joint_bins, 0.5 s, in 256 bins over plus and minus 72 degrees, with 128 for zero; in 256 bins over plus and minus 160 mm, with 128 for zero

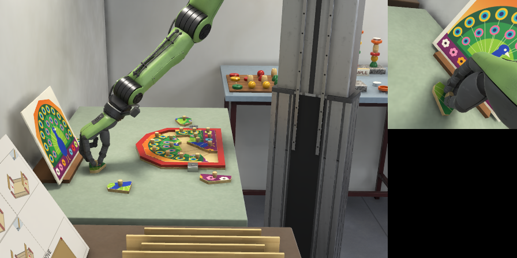R joints 9 25 44 -24 41, 442 -463 809, 0 -2 -100, 78 -63 1, 4, tips 15 36 124, 24 55 126, 6 55 125, -10 40 63. Torso joints 935. Base. Camera 1495 476 1404, -81 -47 -34, -50 86 1

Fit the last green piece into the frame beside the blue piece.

113 133 162 109 134 0 128 128 128 128 128 128 128 128 128 128 128 126 128 128 128 128
